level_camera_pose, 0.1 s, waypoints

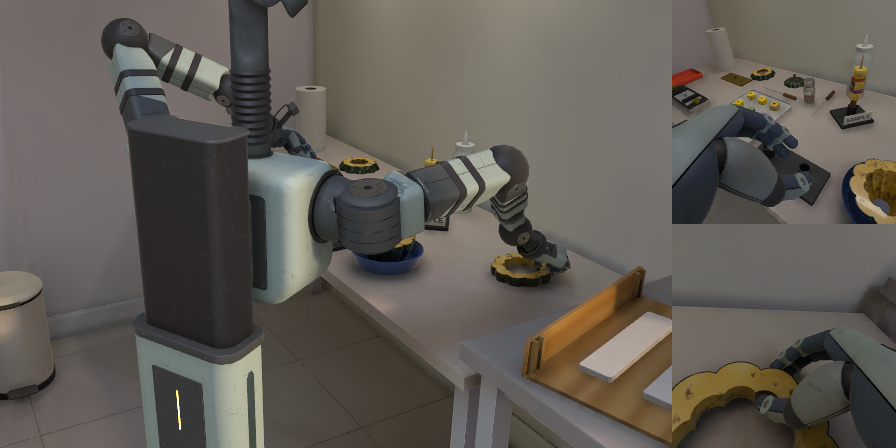R 498 723 1544, 7 81 58, 99 0 -12, 24, tips 12 22 104, 20 58 105, 5 60 105, -8 35 48. L -56 489 1625, 68 74 0, 0 0 -100, 25, tips 13 -21 104, 20 -58 105, 5 -58 105, -9 -34 55. Base. Camera 747, 0 37 93, 100 -1 0
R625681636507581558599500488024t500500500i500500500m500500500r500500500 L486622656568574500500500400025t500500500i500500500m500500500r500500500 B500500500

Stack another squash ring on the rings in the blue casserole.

R624676636506581558599500489010t501512497i499495499m500494499r500501499 L486622656568574500499500400026t501500500r500500499
